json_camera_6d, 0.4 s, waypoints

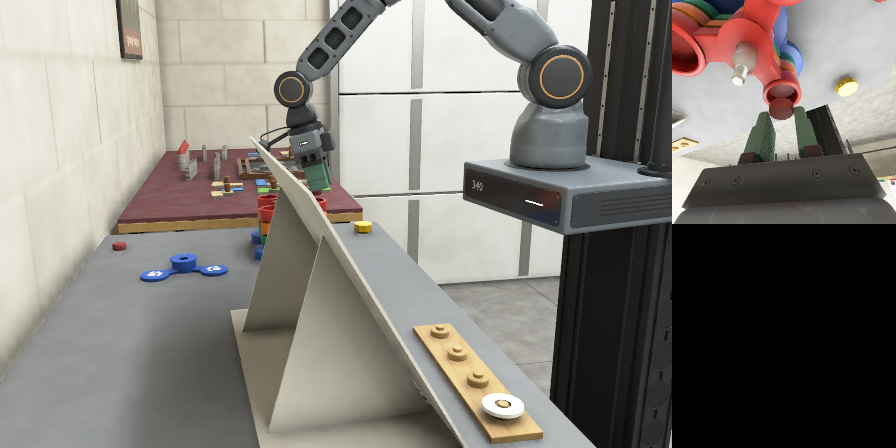R -32 -84 1223, 26 94 21, 14 -26 96, 27. Base. Camera 360, -1 -97 -25
{"arm": {"position": [-0.032, -0.084, 1.223], "rotation": [-0.955, 0.221, 0.197, 0.138, -0.255, 0.957], "gripper": 0.027}, "base": [0.000, 0.000, 0.000]}

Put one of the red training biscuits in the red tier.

{"arm": {"position": [-0.033, -0.073, 1.227], "rotation": [-0.956, 0.219, 0.197, 0.139, -0.255, 0.957], "gripper": 0.025}, "base": [0.000, 0.000, 0.000]}
